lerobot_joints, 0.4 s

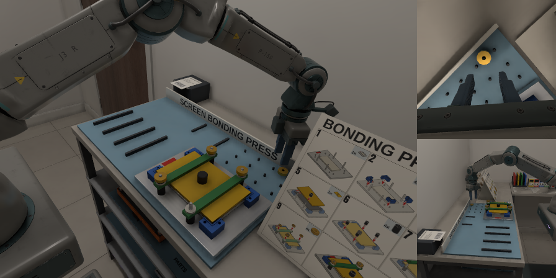R joints 7 58 -30 64 29 65 4, 670 -246 905, 0 0 -100, -66 -75 0, 40. Torso joints 528. Base. Camera 121 -455 1323, 62 54 -58, 69 -72 7
{"j1.pos": 7.1, "j2.pos": 58.5, "j3.pos": -30.2, "j4.pos": 63.9, "j5.pos": 28.6, "j6.pos": 64.5, "j7.pos": 3.9, "grip.pos": 37, "t1.pos": 528.0, "forward.pos": 0.0, "left.pos": 0.0, "turn_left.pos": 0.0}

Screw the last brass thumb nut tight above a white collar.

{"j1.pos": 11.4, "j2.pos": 62.1, "j3.pos": -24.6, "j4.pos": 55.7, "j5.pos": 23.6, "j6.pos": 66.7, "j7.pos": -17.6, "grip.pos": 37, "t1.pos": 528.0, "forward.pos": 0.1, "left.pos": 0.0, "turn_left.pos": 0.0}
